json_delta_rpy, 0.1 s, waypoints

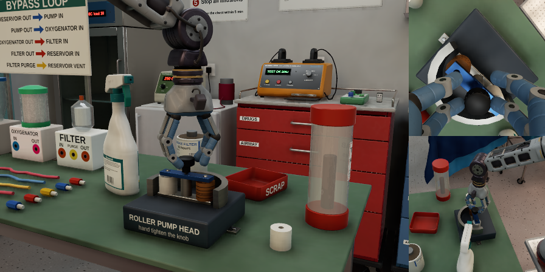R 643 -235 144, 0 0 -100, -73 69 0, 33, tips 18 -24 147, 18 24 147, -18 24 147, -18 -23 146. Base. Camera -42 -624 352, 87 45 -20, 46 -89 0

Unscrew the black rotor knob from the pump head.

{"arm": {"position": {"x": -1.1, "y": 0.6, "z": 0.9}, "rotation": {"roll": 0.0, "pitch": 0.0, "yaw": -3.0}, "grip": 0.31, "thumb": {"thumb_x": 0.0, "thumb_y": -3.6, "thumb_z": 0.0}, "index": {"index_x": 0.0, "index_y": 3.2, "index_z": 0.0}, "middle": {"middle_x": 0.0, "middle_y": -1.0, "middle_z": -1.0}, "ring": {"ring_x": 0.0, "ring_y": 0.2, "ring_z": -1.5}}, "base": {"forward": 0.1, "left": 0.0, "turn_left": 0.0}}
